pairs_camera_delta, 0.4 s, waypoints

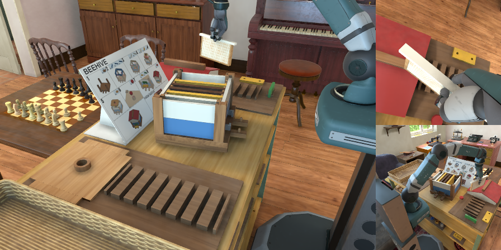R 99 -359 1244, -46 88 9, 60 24 76, 0, tips 24 76 97, 23 121 117, 5 40 64. Base. Camera 611, 0 -85 -53

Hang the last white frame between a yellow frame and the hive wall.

position x=+9 y=+6 z=-18 rotation rx=+0.1 ry=-15.0 rz=-9.3 thumb thumb_x=+1 thumb_y=+3 thumb_z=-3 index index_x=+0 index_y=-5 index_z=+2 middle middle_x=+0 middle_y=+0 middle_z=+0 | base forward=+0 left=+0 turn_left=+0.0
